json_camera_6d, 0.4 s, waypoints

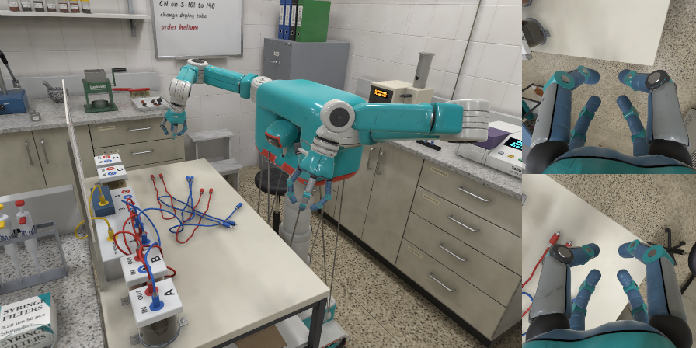R -366 -171 1391, -31 67 67, 92 5 38, 34, tips 0 -24 124, 24 0 123, 0 24 123, -24 0 123. L 102 67 793, -30 91 27, 24 -21 95, 34, tips 0 24 123, 23 0 123, 0 -24 123, -23 0 123. Base. Camera 649, 4 -90 -44
{"right": {"position": [-0.366, -0.171, 1.391], "rotation": [-0.223, -0.738, 0.637, 0.925, 0.046, 0.377], "gripper": 0.034, "thumb": [0.000, -0.024, 0.124], "index": [0.024, 0.000, 0.123], "middle": [0.000, 0.024, 0.123], "ring": [-0.024, 0.000, 0.123]}, "left": {"position": [0.102, 0.067, 0.793], "rotation": [-0.924, -0.350, 0.156, 0.239, -0.206, 0.949], "gripper": 0.034, "thumb": [0.000, 0.024, 0.123], "index": [0.023, 0.000, 0.123], "middle": [0.000, -0.024, 0.123], "ring": [-0.023, 0.000, 0.123]}, "base": [0.000, 0.000, 0.000]}

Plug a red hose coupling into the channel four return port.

{"right": {"position": [-0.375, -0.134, 1.373], "rotation": [-0.563, -0.757, 0.334, 0.766, -0.325, 0.555], "gripper": 0.034, "thumb": [0.000, -0.024, 0.124], "index": [0.024, 0.000, 0.124], "middle": [0.000, 0.024, 0.123], "ring": [-0.024, 0.000, 0.124]}, "left": {"position": [0.102, 0.067, 0.792], "rotation": [-0.923, -0.351, 0.155, 0.238, -0.207, 0.949], "gripper": 0.034, "thumb": [0.000, 0.024, 0.123], "index": [0.023, 0.000, 0.123], "middle": [0.000, -0.024, 0.123], "ring": [-0.024, 0.000, 0.123]}, "base": [0.000, 0.000, 0.000]}
